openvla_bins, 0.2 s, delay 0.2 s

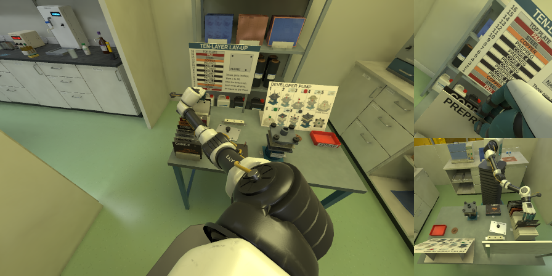R -60 -230 908, 7 33 94, 14 -94 31, 0, tips 15 42 123, 21 53 125, 4 54 125, -13 55 122, -27 50 109. Base. Head -52 46. Camera 706, 0 -69 -72

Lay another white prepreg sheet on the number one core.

128 120 115 120 125 124 0 128 128 128 128 128 128 128 128 128 128 128 128 128 128 128 128 128 128 128 128
